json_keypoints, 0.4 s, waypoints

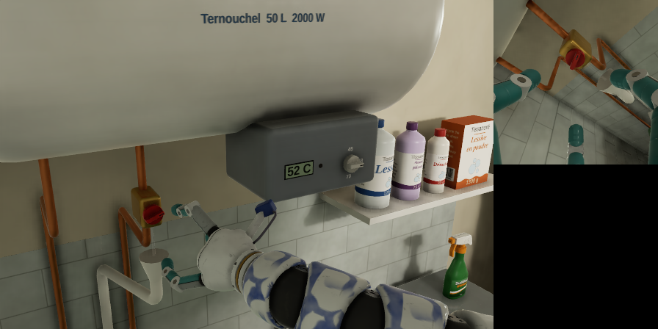R 757 522 1414, 98 19 -8, -4 -21 -98, 79, tips 0 -48 147, 41 24 147, -41 24 147. Camera 150 742 1742, 84 -45 -31, -48 -88 -1
{"arm": {"points": [639.1, 499.7, 1423.5, 758.5, 532.6, 1462.4, 754.6, 511.4, 1365.4], "thumb": [0.0, -48.0, 146.6], "index": [41.2, 23.9, 147.0], "middle": [-40.8, 24.0, 146.6]}}

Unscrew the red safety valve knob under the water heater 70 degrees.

{"arm": {"points": [559.5, 485.6, 1427.6, 678.9, 517.1, 1468.2, 675.9, 495.9, 1370.7], "thumb": [0.0, -48.0, 146.8], "index": [41.5, 24.1, 147.0], "middle": [-40.5, 23.9, 146.7]}}
